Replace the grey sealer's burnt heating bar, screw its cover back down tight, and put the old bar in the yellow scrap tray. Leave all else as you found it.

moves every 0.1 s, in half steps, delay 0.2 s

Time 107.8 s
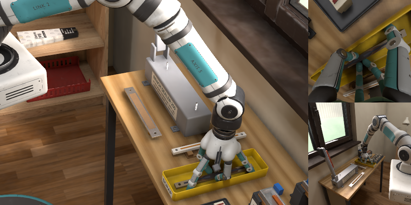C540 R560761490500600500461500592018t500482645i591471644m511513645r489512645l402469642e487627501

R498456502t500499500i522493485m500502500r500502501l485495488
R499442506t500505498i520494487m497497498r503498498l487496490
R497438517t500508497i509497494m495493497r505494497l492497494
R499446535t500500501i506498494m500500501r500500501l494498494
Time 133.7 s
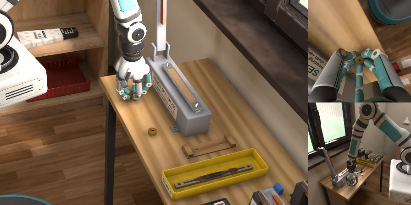C540 R501762573505600505459498591023t500481646i518494646m511515646r488516646l482494646e463606548

Rm488483488
Ri481507488l520506488
Rl520505488
Ri481508488
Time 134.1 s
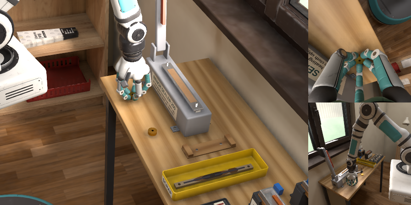C540 R501762573505600505459498591021t500482646i517494646m511515646r488515646l483495645e463606548

R498496498
R498488498
R500476498500496500500
R500456498500476500500
R500436498498452500500
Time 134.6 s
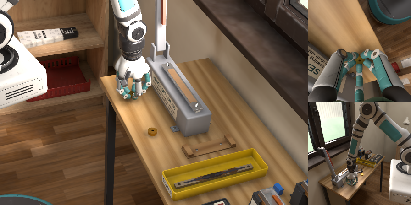C540 R501760573505600505458498591021t500482646i517494646m510515646r488515646l483495645e462605547

R502414500498430502500
R509398502498414502500
R527402513500410500500
R548420527500412500500
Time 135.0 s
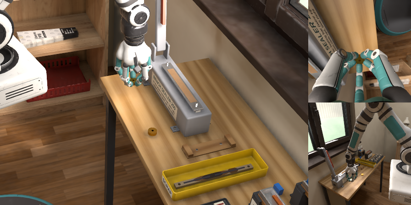C540 R501742573502600505420498560021t500482646i517494646m510515646r488515646l483495645e452595540

R573448543500416502500
R594474553502422502500
R591492550502448500500
R573502539m488483487r514484487l520505488
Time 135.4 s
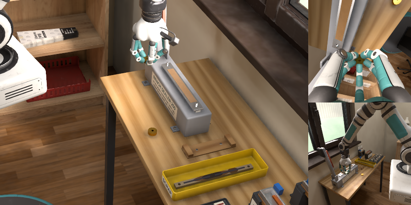C540 R519730584497600506400498495021t500482646i517494646m510515646r488515646l483495645e455597540

R543512524
R518522511
R504522501
R502514500
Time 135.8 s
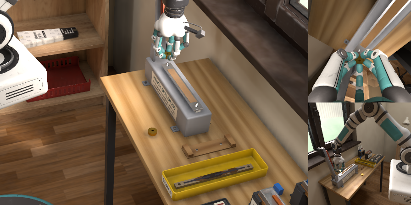C540 R527733589497600506400498492021t500482646i517494646m510515646r489516646l483494645e462604545

R500506498
R498504498
Ri481509487r513484488
hold
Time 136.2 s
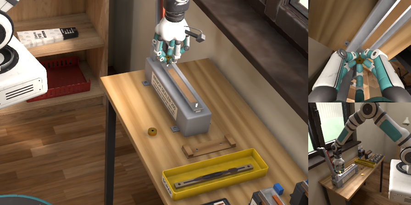C540 R527735589498600506400498492021t500482646i517494646m510515646r489516646l483494645e463605545

hold
R501500496
R501502496
R499504496
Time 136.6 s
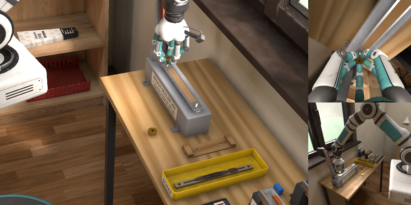C540 R527736589498600506400498492021t500482646i517494646m510515646r489516646l483494645e463605545

R500504498
R500504498
R500506498
R500506498
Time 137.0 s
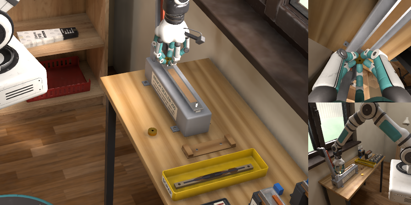C540 R528737589498600506400498492021t500482646i517494646m510515646r489516646l483494645e464606546

R500506498
hold
hold
hold
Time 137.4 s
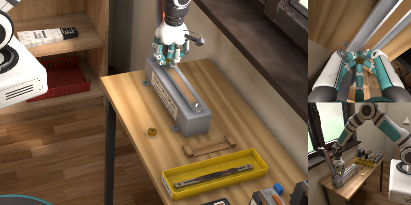C540 R528738589498600506400498492021t500482646i517494645m510515646r489516646l483494646e465607546

R499498496503540506500
R499498496504582511500
R499498496505596513500
R499496496505596513500
R497496496500596512500t500513493i482510488m488482487r513483488l521504488
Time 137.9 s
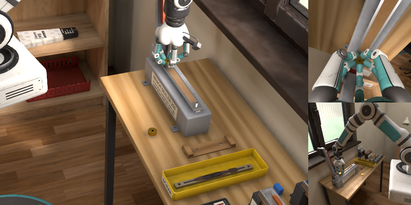C540 R528738589496599510405493531021t500482645i517494645m510515646r489516646l482495646e465607545

R498496498496596513500
R498496498494596513500
R498498498496598513500
R498498498496598513500
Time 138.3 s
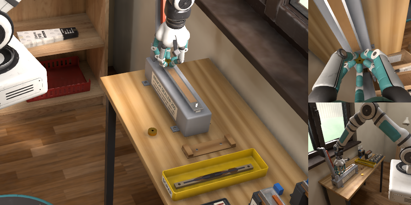C540 R528738589495599513451487586021t500482645i517494646m511515646r489516646l483495645e465607544

R500498498494596513500
R500498498494596513500
R498498498496596513500i480510487l520503489
R498498498496596513500
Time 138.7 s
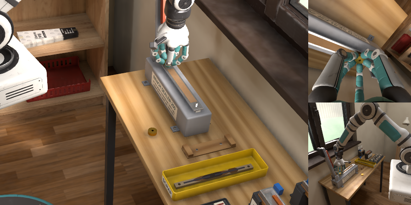C540 R528738589495599512522489597021t500482645i518494646m511514646r489515646l483495645e465607544

R498504498494598513500t500509495i487507492m492490493r508489492l515502491
R498504498494598513500t500503499i497501499m497497498r502497499l505501498
R498504498496590513500t500499500i502499500m500501499r498502501l499500500
R498506498498556509500t500498500i502499500
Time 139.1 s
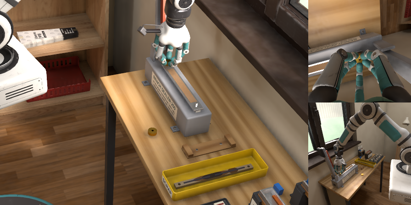C540 R528737589495599513583497556017t500482645i516495645m510512644r491513644l484495645e465606544

R498506498498512502500i503499501m500502500r497503502l499500500
R498504500501458496500t500499500i503499501l499499500
R498504498504416491500t500497500i506498501m501504501r497504501l497499500
R498504498506398487500t500496500i506497501m503504501r498504500l497499499
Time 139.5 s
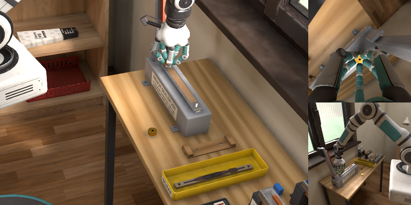C540 R528738589495599513595501531021t500480646i516495644m510512643r488515645l481495646e465607544

R498504498506394487500i505497501m504504501
R496502499506392487500t500499500i501499501m505503502r500501500
R498500498506394487500
R500498498506396487500l499500501
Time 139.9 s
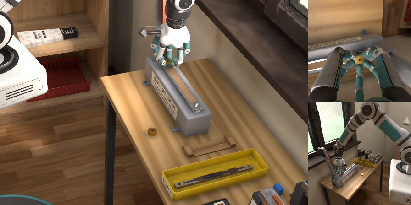C540 R527738589494599513548491588029t500476646i522492646m512517644r486519645l479494645e466607544

R500498498506396487500t500499501i501500500m501501501r500500501l499499501
R500498498506396487500m501502501r499501501l498499501
R500500498505396485500
R500500498505396485500
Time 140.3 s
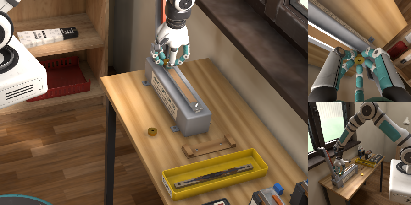C540 R527738589494599513470486594031t500476646i522492646m514518645r486519646l478493646e466607544

R500498498506396487500m500501501
R500498498506396487500t500503500i498501500m499499501r502498500l502501500
R500498498506398487500t500505500i496502500m498497500r503496500l504501500
R498498498506414489500t500505500m497496500
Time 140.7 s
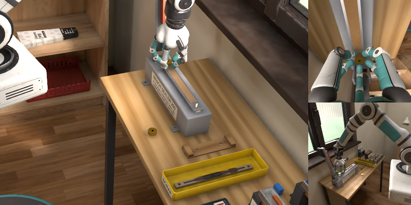C540 R528739589495599512411490544033t500475647i523492646m514519646r486520646l477493646e466607544

R498498498503452493500t500505500i496501500m497496500r503496500l504501500
R500500498500502500500t500500499i496501500m497497500l504501500
R500500498498556509500t500503498i497501499m498497498r502497498l503501499
R500500498496592513500t500510495i490504494m493490493r507490493l511504494
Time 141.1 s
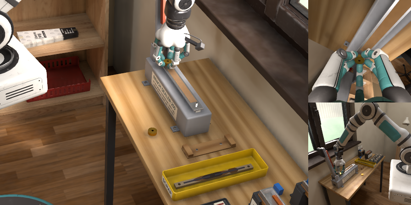C540 R528739589495599513400495500025t500480647i519494647m512516647r488516647l480494647e466607544

R500498498494602513500t500516492i483506489m488484488r511483488l518506489
R498498498494604513500t500516491i481507487m486482486r512481486l520506487
R498498498494604513500
R498496498494604513500t500515492l518505489
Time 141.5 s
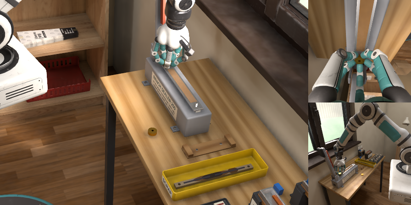C540 R528739589495599513426487567022t500481646i517494645m511516646r490516646l483495645e466607544

R498496498494604513500
R498496498495604515500
R498496498497604515500
R498496498497604515500
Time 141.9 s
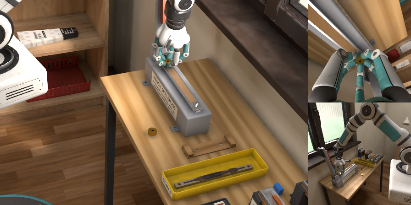C540 R528739589495599512487487598022t500482646i517495645m511516646r490516646l483495645e466607544

R498496498495604515500i481507488m488481486r509481488l516506491
R498496498495604515500t500513493i483507490m489482488r509483490l514505492
R498496498496604513500t500506497i492503496m495492495r504492496l507502497
R498496498496604513500t500500499i500500499m499500500r500500501l500500501
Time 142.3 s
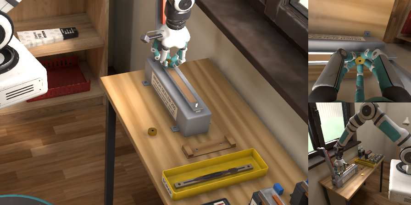C540 R528739589495599512562493579021t500481646i518494646m511516646r491515645l484495644e466607544

R498498498498576511500t500500499i500500499m500501500r499501500l499500500
R498498498499534506500t500500499i500500499m500501500
R500498498502482500500t500499500i500500499r499500499l500500499
R500498498505430493500t500498500i501500499m501501499r498500499l499499499
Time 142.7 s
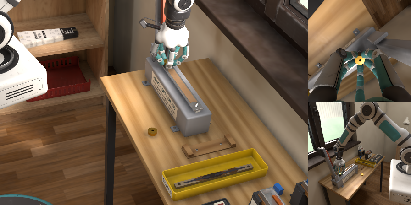C540 R527739589495599513596501527025t500480646i519493646m512517647r490518646l482494645e466607544

R500498498506404487500t500497500i503499499m502502499r498502499l498499499
R500498498506398487500t500498500i503499500m502502499r498502500l497499500
R498498500506396487500r499501500l498500500
R500500498506396487500i500500501l500500501
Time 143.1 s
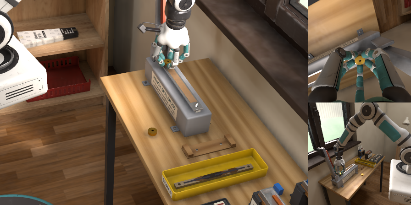C540 R527739589495599513570494571029t500477646i521493645m513519646r488519645l480493644e466607544

R500498498506396487500t500499500i500500501m500500501r499500501l499500501
R500498498506396487500i501500501r498501501l499500501
R498498498505396485500l498500501
R498498498505396485500t500499501
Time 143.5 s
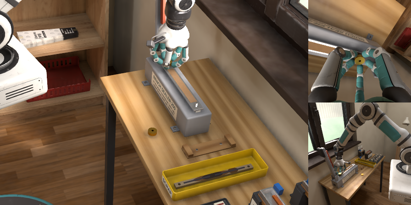C540 R528739589494599513488487598032t500476646i523493646m514520647r487519646l479493645e466607544

R500498498506396487500l498499501
R500498498506396487500
R500498498506396487500t500502500i499500501m499498500r500499501l501500501
R500498498506396487500t500505500i496501501m497495500r502497501l504501501
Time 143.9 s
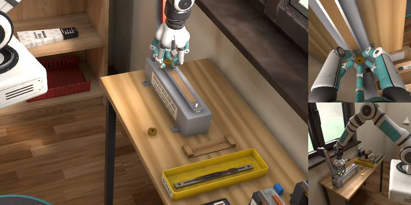C540 R528739589495599513427487567033t500475647i523493646m514520647r486520646l477493646e466607544

R500498498506402487500t500506500i495501500r502496500l505502500
R498498498504436491500t500506500i494502500m497495500r503495500l506502500
R498498498502476498500t500502499i496501498m498497498r502497498l504501498
R500498498500496500500t500507496i489503494m494491494r507492495l511504494
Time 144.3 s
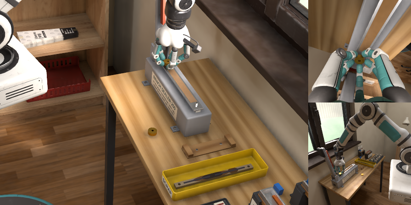C540 R528739589495599513400495500025t500480647i520493647m512516647r487517647l480493647e466607544

Rt500513492i481506488m489485489r512486489l518506488
R500496498500506500500t500516491i478507486m487482487r514483487l522507486
R498496498499540504500l521506487
R498496498496580511500t500514492
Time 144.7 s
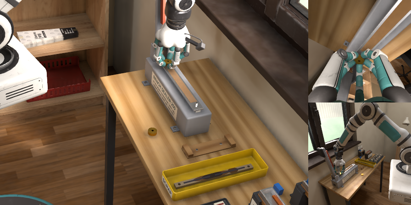C540 R528739589495599513400495496021t500482646i518494646m511515646r488515646l482495646e466607544

R500496498494600513500m487484488
R500496498494602513500l521504488
R498496498496604513500
R498496498496604513500
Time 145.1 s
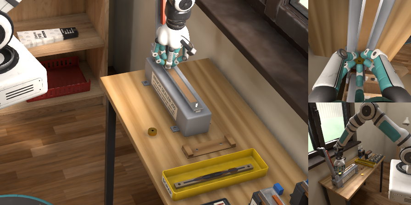C540 R528739589495599512416489552021t500482646i518494646m511514646r489516646l482496646e466607544

R500496498495604515500
R500496498495604515500i480508487m486483486r512483488l520502488
R498496498494604513500
R498496498494604513500
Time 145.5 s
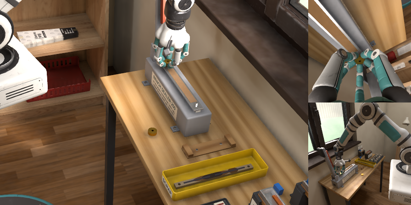C540 R528739589495599513479487597021t500482645i518493646m512514647r490516646l483496645e466607544

R498496498497604515500i479509486m484483485r511483488l519501490
R498496498497604515500
R498496498497604515500t500508496i487506493m490489492r507489494l512500495
R500496498497604515500t500501499i498501499m498498499r501498499l502500499
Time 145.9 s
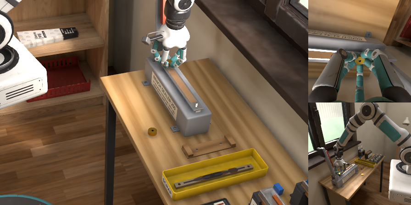C540 R528739589495599513555492583021t500482646i518493646m512514647r490516645l483496645e466607544

R500496498496592513500t500500499i501500500m501500500r500501500l500501500
R498496498498552509500t500500499m500501499l499500499
R498498498500502502500m500501500r500501500l499500500
R500500498503450493500t500499500i500500499r499501500
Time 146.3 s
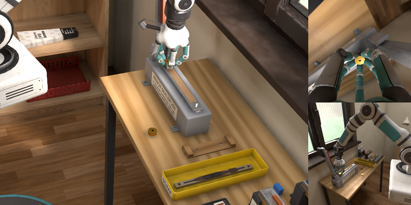C540 R528739589495599512596502527024t500480646i520492647m513516647r489517646l481496645e466607544

R500498498506412489500t500497500i503499499m502502500r498502500l498498500
R498498498506398487500t500497500r498503500
R500498498506396487500r499502500l498499500
R500498498506396487500m501502499r499500500
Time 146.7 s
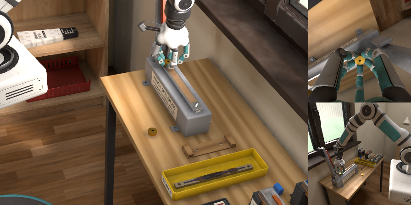C540 R528739589495599513575496566028t500478646i521492646m514517647r488519646l480495645e466607544

R500498498506396487500
R498498498506396487500t500499501m500502500r499500501l499499501
R500498498506396487500t500498501
R500498498506396487500l498499501
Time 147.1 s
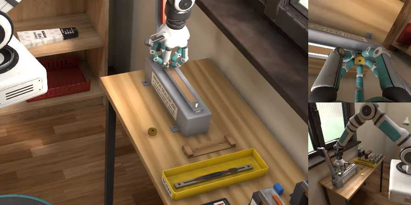C540 R528739589495599513505488599031t500477646i523492646m515519646r486519646l478494645e466607544

R500498498506396487500l499499501
R498498498506396487500
R498498498506396487500i501500500r500499500
R500498498506396487500t500504500i498501501m497497500r502496500l503501500
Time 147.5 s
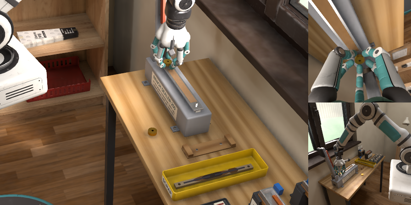C540 R528739589494599513425487565034t500475647i523492646m515520647r486520647l477493647e466607544

R500498498508396486500t500505500i497502501m497496500r503496500l505502500
R500498498506420489500t500505500i496502500m497496500r503496500l505502500
R500498498503462493500t500505500i494502500m497496500r503496500l505502500
R498498498498514502500t500503498i495502497m497496497r504495497l505501497
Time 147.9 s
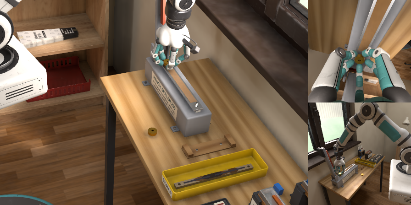C540 R528739589494599513400494504027t500479647i522493647m513517647r488517647l479494647e466607544

R498498498496566509500t500508495i488504493m492489492r509489492l513504492
R500500498494596511500t500511493i486505491m490487490r510486490l515505490
R499498496494604513500t500511494i486505492l515506491
R499496496496604513500t500513493i483506490m488485489r510484489l517506490
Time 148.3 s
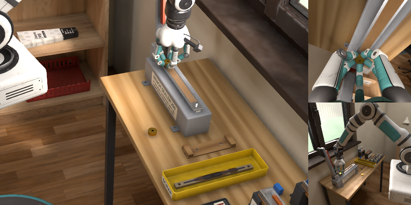C540 R528739589495599512404491527022t500481646i518494646m512516646r490515646l482494646e466607545

R497496496496604513500t500514492i481506488m487483487r512482486l519507488
R497496496494604513500
R498496498495604515500r511482487l518507489
R498496498495604515500
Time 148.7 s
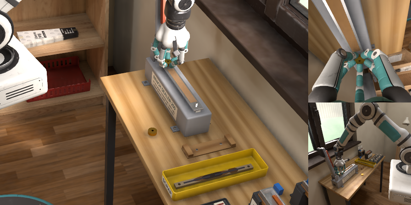C540 R528739589495599513453486587022t500482645i518494646m512516646r490515646l483494645e466607544

R497496496495604515500
R497496496495604515500
R498496498497604515500
R498496498497604515500t500511495i484506491m488486490r508485491l513505493
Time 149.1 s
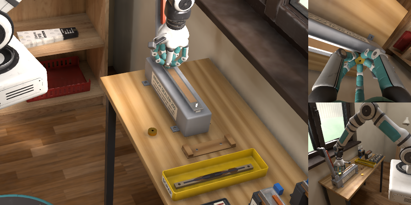C540 R528739589495599512530490595021t500482645i518494646m512516646r491515646l483495644e466607544

R498496498495604515500t500504498i494503497m495494497r503494497l505502498
R498496498495600515500t500500499i500500499m500501500r499500500l500500501
R498496498498568509500t500500499i500500499r499501500l499500500
Rt500500499i500500499m501501499
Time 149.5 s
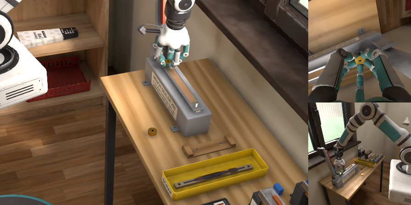C540 R528739589495599512589499546022t500480646i519493647m512516646r491515645l483495645e466607544

R498498500504470497500t500499500r499500500l499500500
R500498500504422491500t500498500i502500500m502501500r498501500l498499500
R500498498506400487500m502501500l498499499
R498498498506396487500m501501500
